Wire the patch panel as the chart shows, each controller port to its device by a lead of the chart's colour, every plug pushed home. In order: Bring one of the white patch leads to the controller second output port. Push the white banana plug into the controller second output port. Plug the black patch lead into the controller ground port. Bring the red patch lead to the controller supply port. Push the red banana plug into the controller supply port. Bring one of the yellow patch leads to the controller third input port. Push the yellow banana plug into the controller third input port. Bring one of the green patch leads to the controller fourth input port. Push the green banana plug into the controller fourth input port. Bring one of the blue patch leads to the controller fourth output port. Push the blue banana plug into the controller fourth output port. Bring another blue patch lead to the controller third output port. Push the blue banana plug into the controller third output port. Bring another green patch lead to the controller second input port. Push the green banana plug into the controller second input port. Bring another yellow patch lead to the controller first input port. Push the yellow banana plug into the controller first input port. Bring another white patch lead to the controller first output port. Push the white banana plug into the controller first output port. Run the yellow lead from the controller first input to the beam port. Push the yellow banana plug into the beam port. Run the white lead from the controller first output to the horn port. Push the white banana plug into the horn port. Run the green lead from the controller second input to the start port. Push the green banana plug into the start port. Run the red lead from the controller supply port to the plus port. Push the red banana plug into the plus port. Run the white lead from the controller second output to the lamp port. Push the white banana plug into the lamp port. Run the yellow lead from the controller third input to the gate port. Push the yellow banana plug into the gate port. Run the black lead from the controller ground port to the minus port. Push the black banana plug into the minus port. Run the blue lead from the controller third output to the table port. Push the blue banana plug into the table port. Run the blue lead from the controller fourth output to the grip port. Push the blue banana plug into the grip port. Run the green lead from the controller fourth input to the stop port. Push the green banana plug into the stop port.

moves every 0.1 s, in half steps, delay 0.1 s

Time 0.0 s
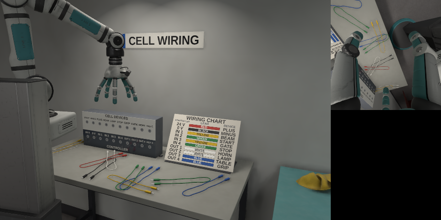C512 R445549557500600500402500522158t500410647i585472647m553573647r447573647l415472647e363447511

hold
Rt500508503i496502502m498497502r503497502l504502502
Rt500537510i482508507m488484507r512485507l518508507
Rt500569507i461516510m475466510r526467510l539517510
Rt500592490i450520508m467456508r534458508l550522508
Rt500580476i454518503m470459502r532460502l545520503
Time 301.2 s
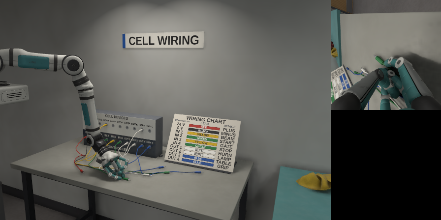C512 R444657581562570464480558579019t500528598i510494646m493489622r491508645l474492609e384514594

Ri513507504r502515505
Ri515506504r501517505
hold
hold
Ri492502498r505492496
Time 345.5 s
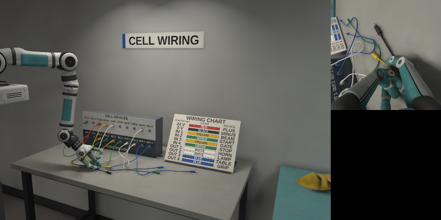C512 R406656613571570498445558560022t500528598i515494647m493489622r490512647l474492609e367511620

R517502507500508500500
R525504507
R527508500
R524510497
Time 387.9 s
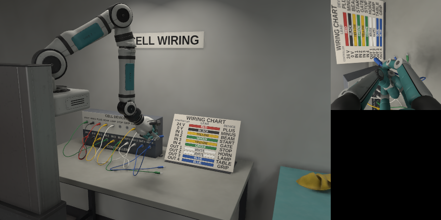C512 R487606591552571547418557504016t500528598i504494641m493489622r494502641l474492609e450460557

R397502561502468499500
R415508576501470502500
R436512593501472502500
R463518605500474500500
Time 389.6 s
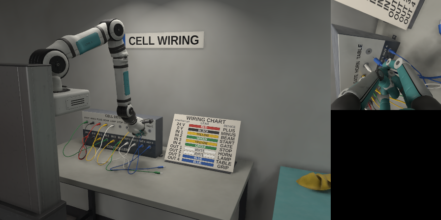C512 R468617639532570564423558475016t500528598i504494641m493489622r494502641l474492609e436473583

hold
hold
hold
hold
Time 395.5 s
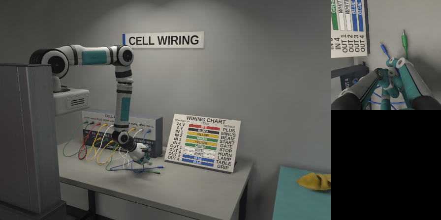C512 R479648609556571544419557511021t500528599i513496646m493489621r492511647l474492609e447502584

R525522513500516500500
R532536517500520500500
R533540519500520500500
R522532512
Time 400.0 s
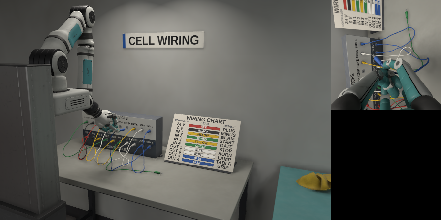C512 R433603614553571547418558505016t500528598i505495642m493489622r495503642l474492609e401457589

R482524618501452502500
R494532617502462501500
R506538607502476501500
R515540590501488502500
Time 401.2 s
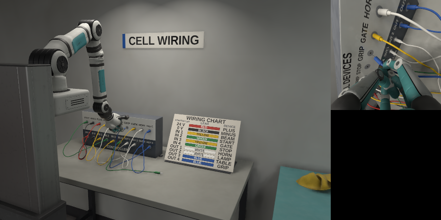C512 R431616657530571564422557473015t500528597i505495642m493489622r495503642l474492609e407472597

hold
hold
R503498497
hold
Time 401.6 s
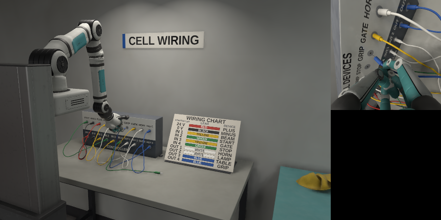C512 R431616657530571564422557473016t500528598i505495642m493489622r495503642l474492609e407472597

hold
hold
hold
R503498503
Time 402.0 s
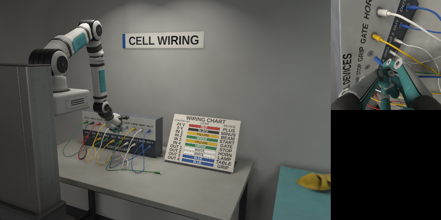C512 R431616657530571564422557473015t500528597i505495642m493489622r495503642l474492609e407472597

R507498508
R508498512
R507498510
R507496508
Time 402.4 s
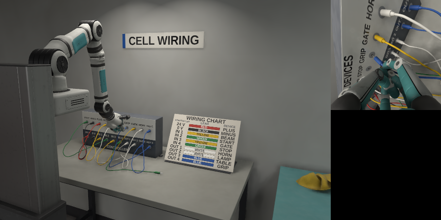C512 R433616660530571564422557473016t500528598i505495642m493489622r495503642l474492609e408472597

R509496508
R509494510
R510492512r506493494
R509492516
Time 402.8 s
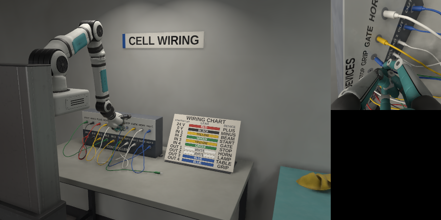C512 R434616661530571564422557473016t500528598i505496642m493489622r495504642l474492609e408473597

R509494514
R509492514r506492493
R510494514
R509496516r506490492
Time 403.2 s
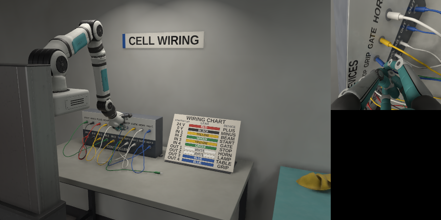C512 R435615664530571563422557473016t500528598i506498642m493489622r497505642l474492609e409472596

R507498515
Ri490502494
R507496510i489502493
hold
R504498507i489503492r506490492
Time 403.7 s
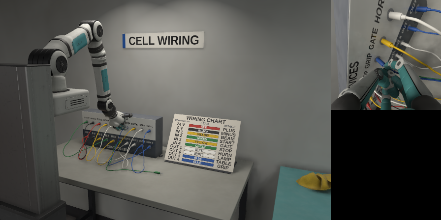C512 R435615664530572563422556473016t500528598i507498642m493489622r497506642l474492609e409473597

R501500498
R497502490
R497502490i489504492
Rr508491492
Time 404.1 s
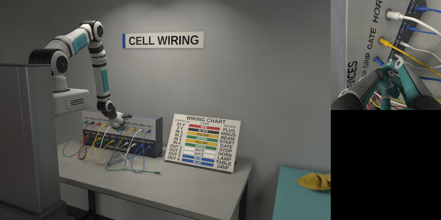C512 R435616663530571564422557473015t500528598i505496642m493489622r496504641l474492609e409473597

hold
Rr508492492
hold
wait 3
R499496496
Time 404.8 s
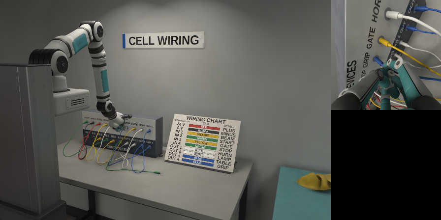C512 R435616663530571564422557473015t500529598i505495642m493489622r495503641l474492609e409473597

hold
hold
R501498496
hold
Ri509500505r497508505
Rr496509505
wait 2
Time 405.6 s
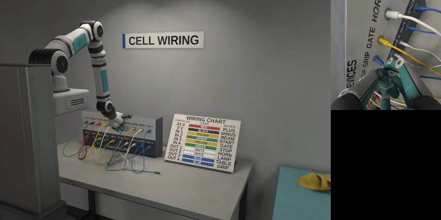C512 R434616663530571564422557473019t500528598i511496645m493489622r493509645l474492609e409473597

hold
hold
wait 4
R499478484
R501456468500502500500
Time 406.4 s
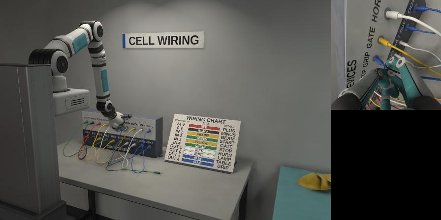C512 R434615663530571564422557473021t500528598i513495646m493489622r491511646l474492609e409471596

R518452444502514499500
R541460423500526500500
R560474408500536500500
R573486402500544500500
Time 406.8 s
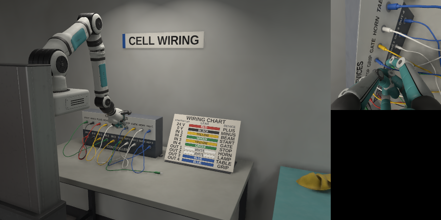C512 R439607652536571561420557481021t500529598i514495646m493489622r491511646l474492609e409463591

R576494401500550500500
R575500402500556500500
R573516402499558498500
R569536406499558498500
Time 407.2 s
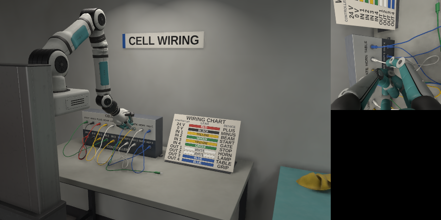C512 R455605631555571544418556511021t500528598i514495646m493489622r491512646l474492609e414460587

R565562417499556498500
R554584431500556500500
R545600442500552500500
R535608452498546499500
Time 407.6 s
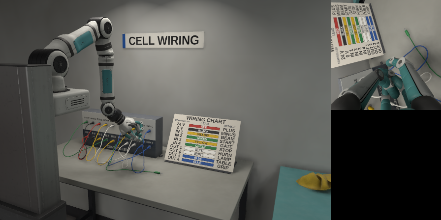C512 R469618612568571519430556543021t500528598i514495646m493489622r491512646l474492609e422472591

R528606460498536499500
R520596471500526500500
R511576482500514500500
R504554493
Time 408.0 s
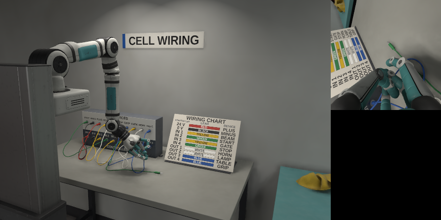C512 R476642603571571498445557561021t500528598i514495646m493489622r491512646l474492609e428498597

R501528498
hold
hold
hold
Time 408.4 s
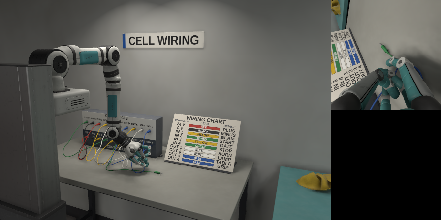C512 R476648603571570497445558561021t500528597i514495646m493489622r491512646l474492609e428502598

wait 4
R500500500
hold
hold
hold
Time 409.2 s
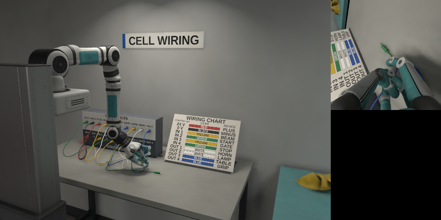C512 R476648603571571497445558561021t500528598i514495646m493489622r491512646l474492609e428502598

R512508490502496499500
R524520482502490501500
R531534478501486502500
R533542479500486500500
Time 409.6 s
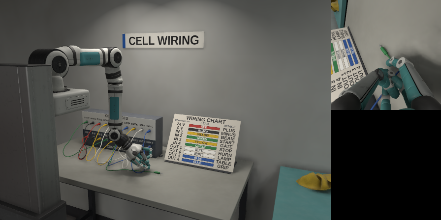C512 R479651601571571501442557559021t500528598i514495646m493489622r491512646l474492609e431504596

R523534487
R508518493
R499508498i501501501r501501501
Ri504503502r502503502
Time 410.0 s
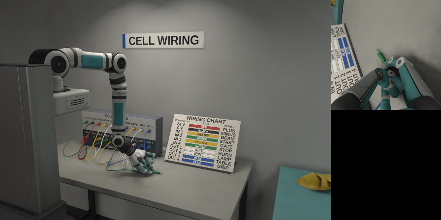C512 R483657599571571504440557556020t500528598i511493645m493489622r490509645l474492609e437511593

Ri506506503r505505502
Ri508508503r506508502
Ri509508503r506510503
Ri510508503r504512503
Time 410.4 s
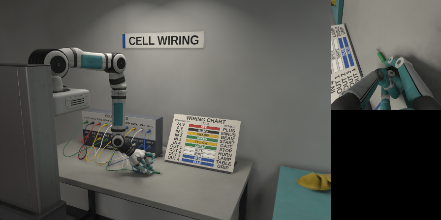C512 R483657599571570504440557556020t500528598i512494646m493489622r492509646l474492609e436511593

hold
hold
Ri492504497r507492496
R499508496i488505492r508490492
hold
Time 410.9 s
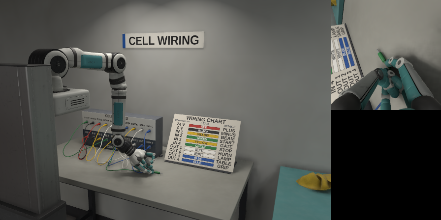C512 R483657599571570504440557556018t500528598i510495645m493489622r494507645l474492609e436511593

Ri494503496r503496496
Ri492505494r506494494
Rr507493494
hold
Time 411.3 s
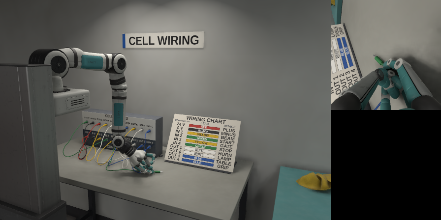C512 R483658599570571504439557556016t500528598i506495643m493489622r495504642l474492609e437512593

Ri492505494
hold
hold
R501480491
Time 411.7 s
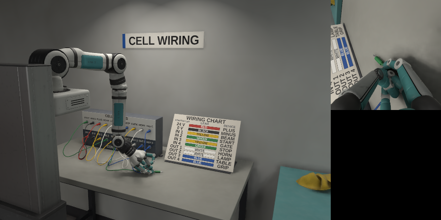C512 R483658599570571504439557556015t500528599i506495643m493489621r495503642l474492609e437512593

R500458481
R497438463
R491426442500498500500
R476422422500496500500
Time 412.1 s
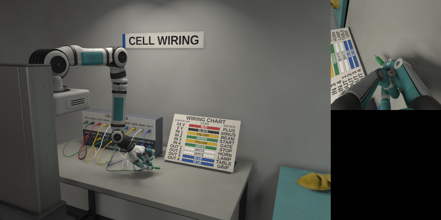C512 R483648594570571505439557555015t500529598i506495643m493489622r496503642l474492609e438504591

R458424410500492500500
R435424424500490500500
R413422449502490499500
R401424484499492498500
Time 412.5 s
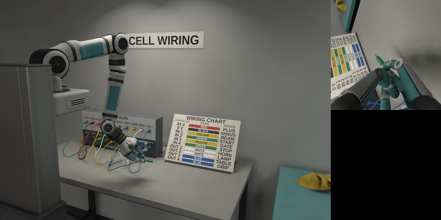C512 R469629576569571510435556551015t500528598i506495643m493489622r496503642l474492609e438485587

R396428515499492498500
R398432544499492498500
R407436564500492500500
R413442579500482500500
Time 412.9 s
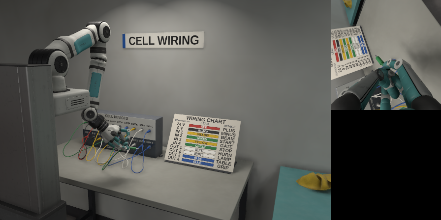C512 R450616583569571514433557547015t500528597i506495643m493489622r496503642l474492609e418474594

R420448587500468500500
R426454592500456500500
R429460597500448500500
R435470603500442500500
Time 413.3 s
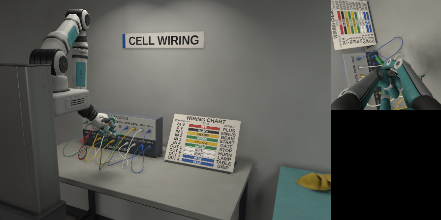C512 R432605603564571531423557528015t500528598i506495643m493489622r495503642l474492609e394460592

R442482610500438500500
R452498617502440501500
R463512618502444501500
R474526621501452502500
